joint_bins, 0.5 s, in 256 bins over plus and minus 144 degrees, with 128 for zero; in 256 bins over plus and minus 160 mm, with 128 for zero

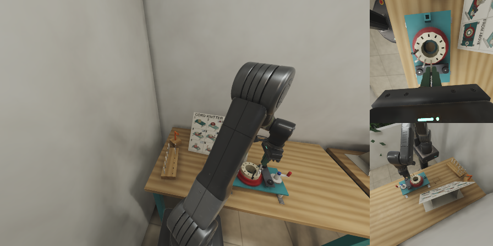R joints 41 35 86 0 59 -125, 388 -368 1006, 0 1 -100, 99 -10 0, 4. Torso joints 502. Base. Camera -81 7 1562, 82 8 -57, 10 -100 0

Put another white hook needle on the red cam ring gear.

128 130 129 128 124 128 0 128 128 128 128
